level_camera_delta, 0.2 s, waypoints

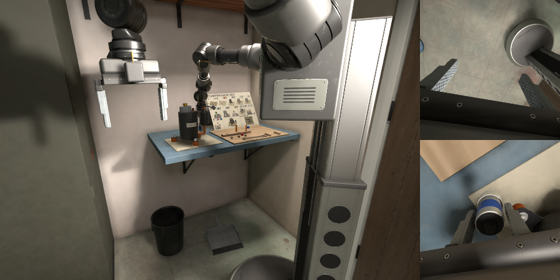R -63 295 1311, 0 100 0, 18 0 -98, 51. L -165 73 434, 0 100 0, 86 0 51, 110. Base. Camera 356, -1 28 96, 100 3 0

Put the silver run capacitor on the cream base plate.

R500500500500500500505 L500500500
